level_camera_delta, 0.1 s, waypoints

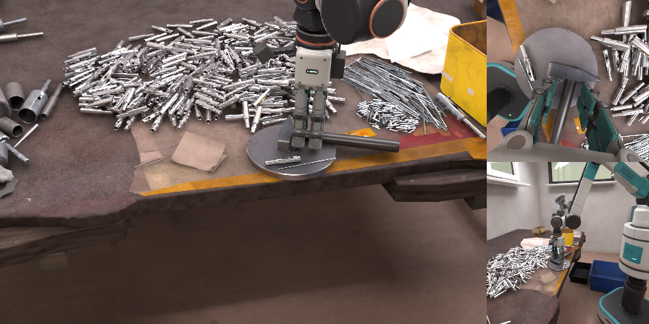R 114 602 929, -1 100 0, 17 0 98, 44. Camera 639, 0 59 81, 100 -1 0

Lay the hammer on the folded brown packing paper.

R500503500500500500499
